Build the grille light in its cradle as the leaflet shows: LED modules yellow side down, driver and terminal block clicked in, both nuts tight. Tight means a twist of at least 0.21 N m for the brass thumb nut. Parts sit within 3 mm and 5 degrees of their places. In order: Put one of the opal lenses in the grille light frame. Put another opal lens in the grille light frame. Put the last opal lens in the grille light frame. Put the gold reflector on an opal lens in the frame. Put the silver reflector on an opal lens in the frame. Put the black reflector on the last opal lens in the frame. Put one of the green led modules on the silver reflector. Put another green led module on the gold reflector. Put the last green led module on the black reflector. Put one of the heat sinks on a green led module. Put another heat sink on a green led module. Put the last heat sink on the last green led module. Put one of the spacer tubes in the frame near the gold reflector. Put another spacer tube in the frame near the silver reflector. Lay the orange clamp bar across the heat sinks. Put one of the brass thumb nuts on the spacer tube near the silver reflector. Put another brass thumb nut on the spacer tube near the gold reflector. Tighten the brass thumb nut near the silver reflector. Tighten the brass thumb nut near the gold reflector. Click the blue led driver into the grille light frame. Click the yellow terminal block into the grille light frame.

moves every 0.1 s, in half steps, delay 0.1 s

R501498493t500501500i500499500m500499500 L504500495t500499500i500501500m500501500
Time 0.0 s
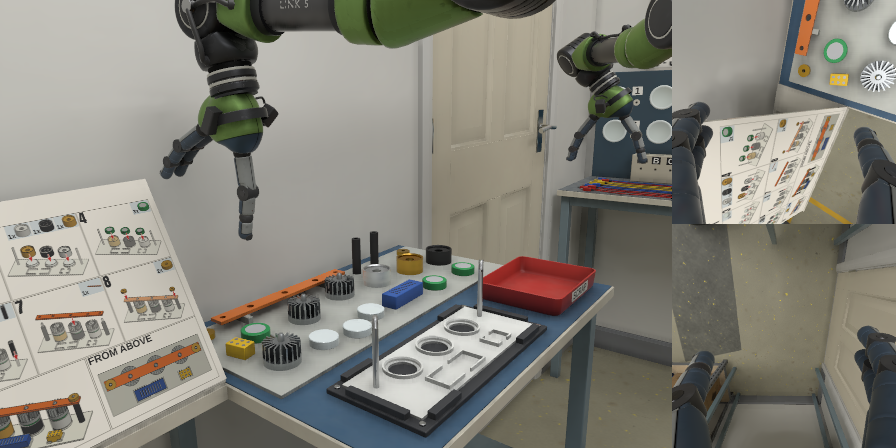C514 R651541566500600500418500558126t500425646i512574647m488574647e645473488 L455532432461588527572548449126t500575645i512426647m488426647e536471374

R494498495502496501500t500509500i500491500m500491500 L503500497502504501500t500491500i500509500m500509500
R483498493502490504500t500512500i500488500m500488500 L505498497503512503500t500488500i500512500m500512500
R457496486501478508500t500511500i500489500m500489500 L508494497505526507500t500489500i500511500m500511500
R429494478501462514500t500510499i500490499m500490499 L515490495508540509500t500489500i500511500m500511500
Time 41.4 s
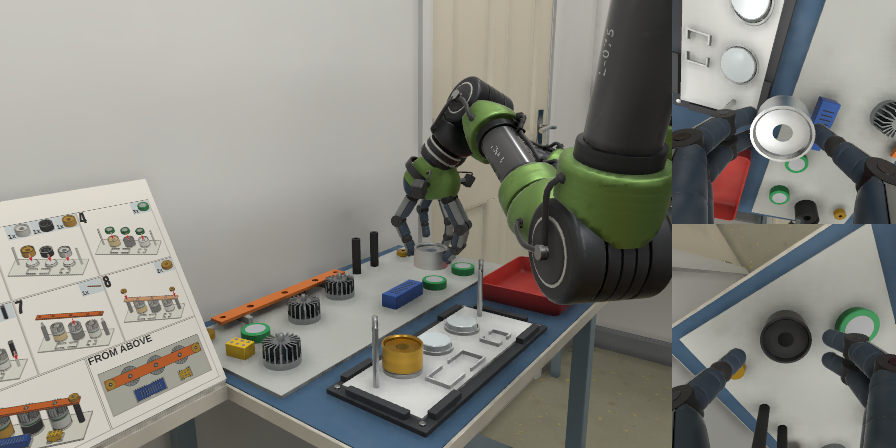C514 R550577537499600500542500409070t500456645i512543647m488543647e617536457 L536563464499600501413499549047t500532645i512468646m488469646e561537372

L537568423500500497500
L523576450
L511566474
L505542489
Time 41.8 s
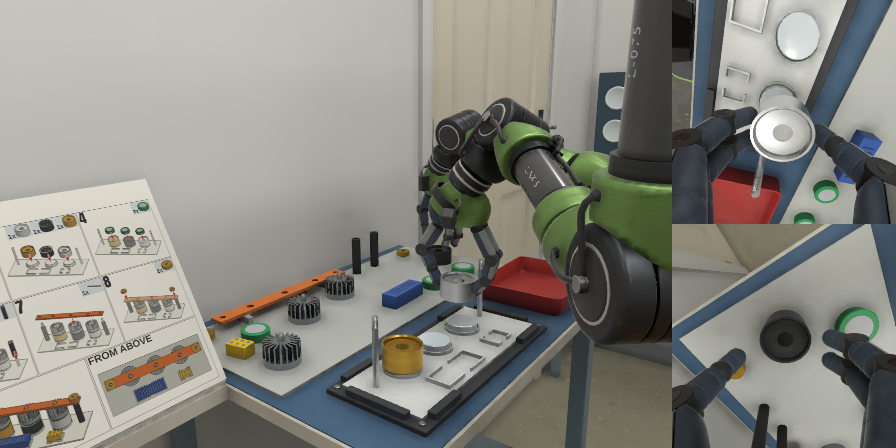C514 R550577537499600500542500409070t500456645i512543647m488543647e617536457 L543572450500600500413500549047t500532645i512468646m488469646e562539356

L502522497
hold
hold
hold
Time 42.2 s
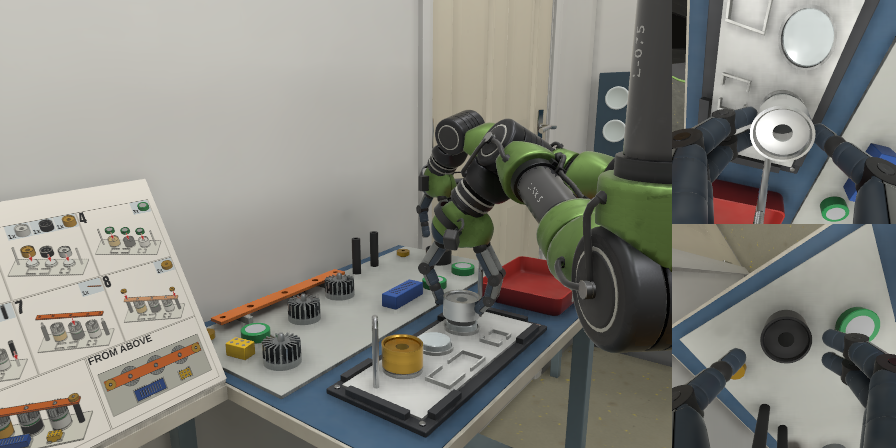C514 R550577538499600500542500409070t500456645i512543647m488543647e617536457 L543578449500600500413500549047t500532645i512468646m488469646e562539354

R501516496501498498500t500504500i500497500m500497500 L501506496
R502530497t500505500 L503510495
R503540495t500503500i500497500 L502514497
R502536497t500506500i500496500m500495500 L502516497
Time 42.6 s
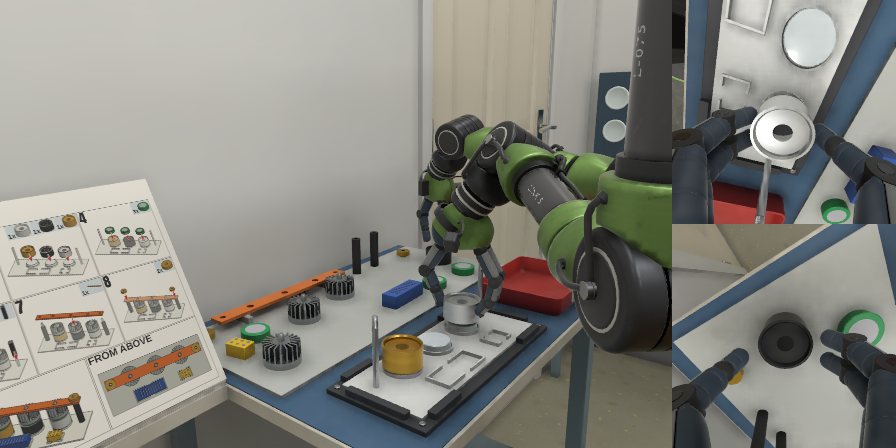C514 R550580537500600500542500409064t500459645i512541647m488541647e618536457 L543579449501600500413500549047t500532645i512468646m488469646e562539353

R501528496t500500501i500499500m500499500 L502516497
R500518497t500499500 L501516496
hold
hold
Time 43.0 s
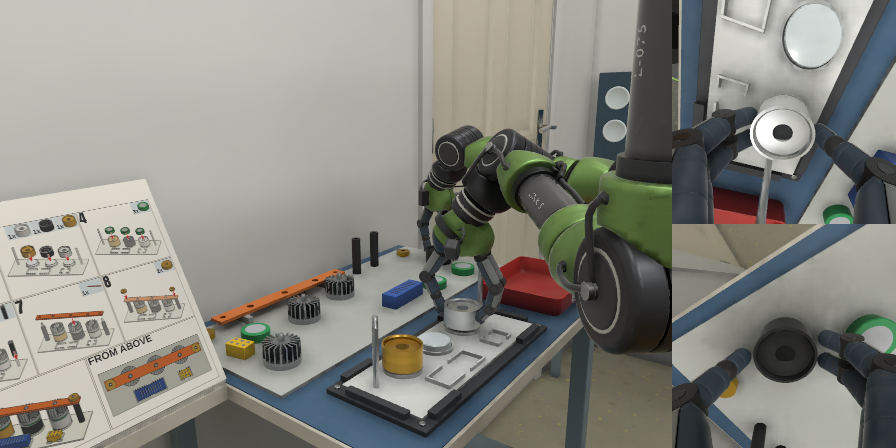C514 R550585537500600500542500409062t500460646i512539647m488539647e618536456 L543581449501600500413500549047t500532645i512468646m488469646e562539353

L501502498
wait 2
Rt500508500i500492500m500492500 Lt500493499i500507499m500506499
Rt500502500i500499500m500499500 Lt500499500i500501500m500501500
Rt500507499i500495499m500495499 Lt500501500i500498500m500498500
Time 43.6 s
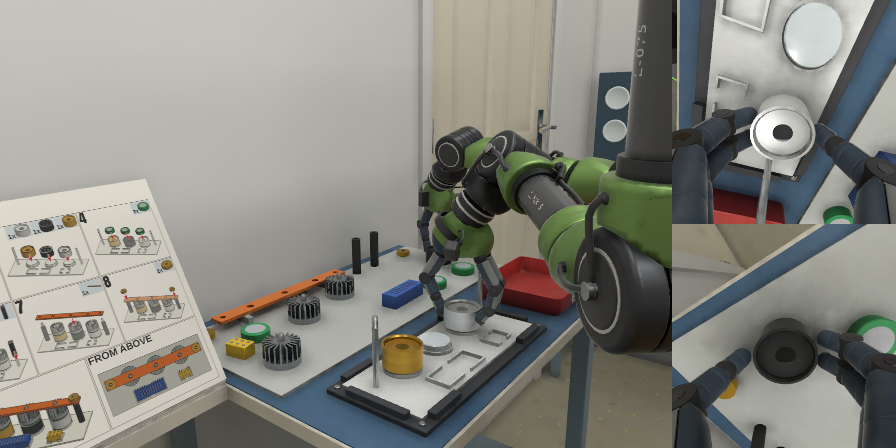C514 R550585537500600500542500409056t500463645i512536647m488536647e618536456 L543582449501600500413500549047t500533645i512468646m488469646e562539353

Rt500505500i500495500m500495500 Lt500502500i500497500m500497500
Rm500495500 Lt500503500i500496500m500496500
Rt500501500i500495500m500496500 Lt500506500i500494500m500494500
Rt500503500i500498500m500498500
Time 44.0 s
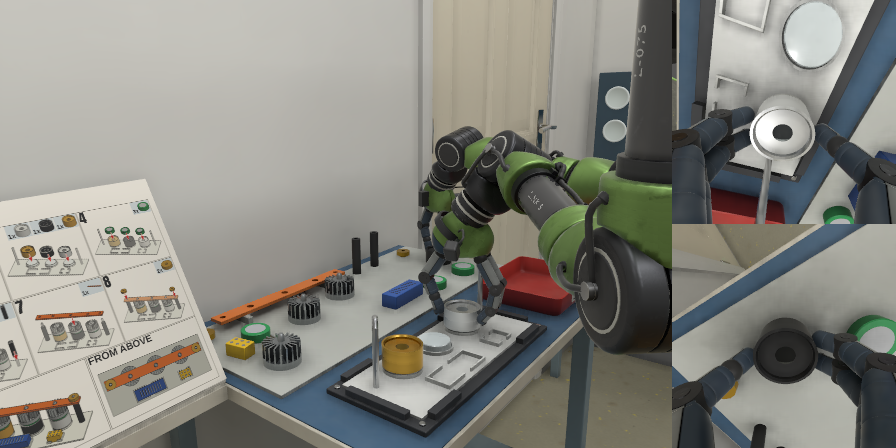C514 R550585537500600500542500409049t500466645i512533647m488532647e618536456 L543582449501600500413500549054t500535645i512465646m488465647e562539353

Rt500509498i500494499m500494499 Li500497500
Rt500516497i500490498m500490498
Rt500516496i500488497m500489497
R501494496i500487497m500488497 L501496496
R502482494t500515496i500486497 L501484496
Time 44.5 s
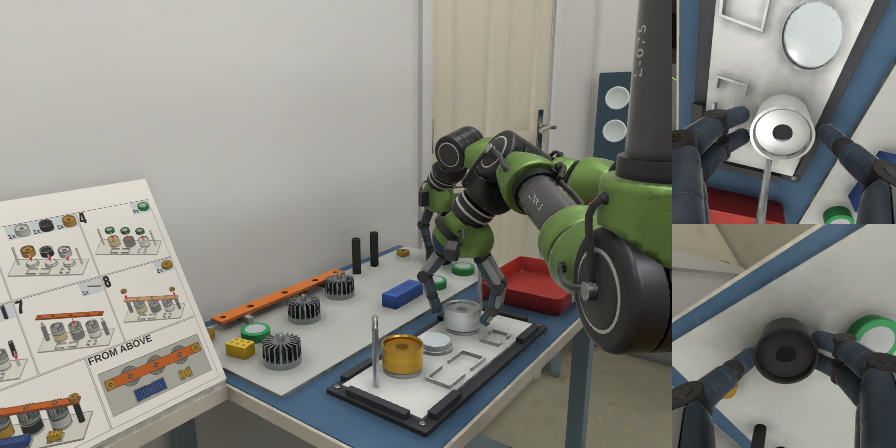C514 R550585537500600500542500409047t500468645i512533647m488532646e618536456 L543582449501600500413500549062t500540645i512461646m488461646e562539353

R498468479m500488498 L490464493
R491458450 L472444485
R485456418 L445438473500496500500
R479460395 L420444461499494502500
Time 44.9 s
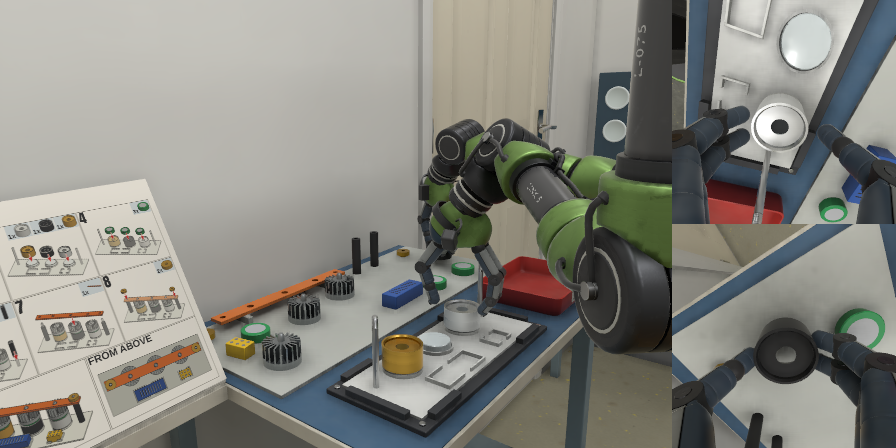C514 R550580534500600500542500409046t500469645i512532647m488532646e619536455 L541576449501600500413500549062t500540645i512461646m488461646e562539353

R477468381 L401456452499490502500
R475474377 L391464450499490502500
R474480374 L389470449500490500500
R474482374 L388472450500490503500
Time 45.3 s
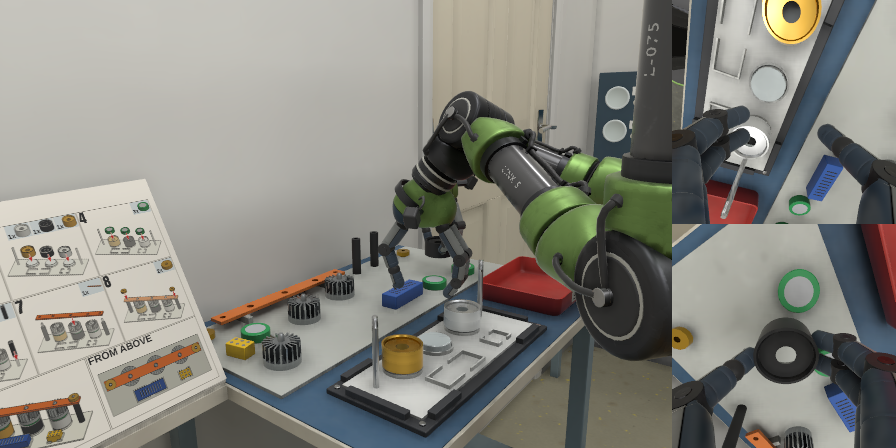C514 R546574515500600501542501409046t500469645i512532647m488532646e623538447 L526567441501600500410501544062t500540645i512461646m488461646e563539352

R476484375498502499500 L388474450500488503500
R476484375 L389476449500488503500
R474484374 L388478447499488502500
R474484374 L388480447499490502500
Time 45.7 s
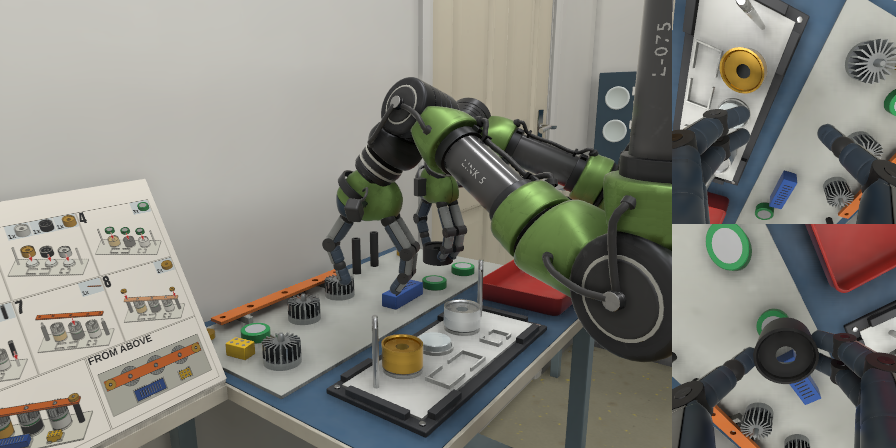C514 R542570493500600501542501409046t500469645i512532647m488532646e627539442 L506562433500600500408500538062t500540645i512461646m488461646e563539354

R474486374 L388484450499490502500
R474486374 L394488452499490502500
R474488374 L411496459500490503500
R475492372 L437504468
